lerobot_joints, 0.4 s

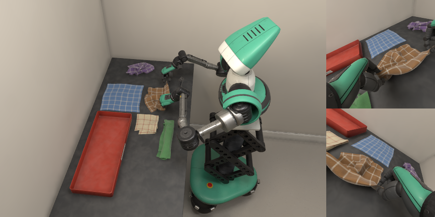R joints 7 34 2 124 39 -83 19, 456 -249 915, -3 18 -98, 100 7 -1, 0, tips 15 40 123, 17 55 124, 7 45 63, -11 43 56, -22 42 51. L joints 76 34 -88 120 36 -74 96, 433 -40 924, -2 -29 -96, -100 1 2, 0, tips 16 -42 122, 16 -55 124, 7 -45 63, -10 -43 56, -22 -42 51. Torso joints 277. Base. Camera 299 1194 2229, 8 -67 -74, -99 -12 0
{"right_j1.pos": 7.4, "right_j2.pos": 34.1, "right_j3.pos": 2.1, "right_j4.pos": 123.9, "right_j5.pos": 39.4, "right_j6.pos": -83.3, "right_j7.pos": 18.6, "right_grip.pos": 0, "right_thumb_x.pos": 15.2, "right_thumb_y.pos": 39.7, "right_thumb_z.pos": 123.0, "right_index_x.pos": 16.9, "right_index_y.pos": 55.0, "right_index_z.pos": 124.2, "right_middle_x.pos": 7.0, "right_middle_y.pos": 44.8, "right_middle_z.pos": 63.0, "right_ring_x.pos": -10.5, "right_ring_y.pos": 42.7, "right_ring_z.pos": 56.2, "right_little_x.pos": -22.2, "right_little_y.pos": 41.6, "right_little_z.pos": 51.3, "left_j1.pos": 76.3, "left_j2.pos": 33.6, "left_j3.pos": -87.9, "left_j4.pos": 120.1, "left_j5.pos": 36.2, "left_j6.pos": -74.3, "left_j7.pos": 96.3, "left_grip.pos": 0, "left_thumb_x.pos": 15.8, "left_thumb_y.pos": -42.3, "left_thumb_z.pos": 122.5, "left_index_x.pos": 16.4, "left_index_y.pos": -54.7, "left_index_z.pos": 123.6, "left_middle_x.pos": 6.6, "left_middle_y.pos": -44.8, "left_middle_z.pos": 62.7, "left_ring_x.pos": -10.0, "left_ring_y.pos": -42.5, "left_ring_z.pos": 55.8, "left_little_x.pos": -21.9, "left_little_y.pos": -41.7, "left_little_z.pos": 50.6, "t1.pos": 276.7, "forward.pos": 0.0, "left.pos": 0.0, "turn_left.pos": 0.0}

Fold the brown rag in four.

{"right_j1.pos": 1.4, "right_j2.pos": 34.7, "right_j3.pos": 4.4, "right_j4.pos": 126.0, "right_j5.pos": 40.7, "right_j6.pos": -82.4, "right_j7.pos": 17.0, "right_grip.pos": 0, "right_thumb_x.pos": 16.7, "right_thumb_y.pos": 50.0, "right_thumb_z.pos": 120.0, "right_index_x.pos": 18.4, "right_index_y.pos": 44.5, "right_index_z.pos": 120.1, "right_middle_x.pos": 6.9, "right_middle_y.pos": 44.8, "right_middle_z.pos": 63.5, "right_ring_x.pos": -10.7, "right_ring_y.pos": 42.9, "right_ring_z.pos": 55.9, "right_little_x.pos": -21.4, "right_little_y.pos": 42.0, "right_little_z.pos": 51.6, "left_j1.pos": 74.7, "left_j2.pos": 33.2, "left_j3.pos": -91.1, "left_j4.pos": 122.9, "left_j5.pos": 34.0, "left_j6.pos": -76.9, "left_j7.pos": 99.9, "left_grip.pos": 0, "left_thumb_x.pos": 16.3, "left_thumb_y.pos": -49.5, "left_thumb_z.pos": 120.0, "left_index_x.pos": 17.5, "left_index_y.pos": -46.5, "left_index_z.pos": 120.5, "left_middle_x.pos": 6.6, "left_middle_y.pos": -44.6, "left_middle_z.pos": 62.9, "left_ring_x.pos": -10.1, "left_ring_y.pos": -42.7, "left_ring_z.pos": 55.6, "left_little_x.pos": -21.5, "left_little_y.pos": -41.7, "left_little_z.pos": 50.5, "t1.pos": 276.8, "forward.pos": -0.1, "left.pos": 0.2, "turn_left.pos": 0.0}
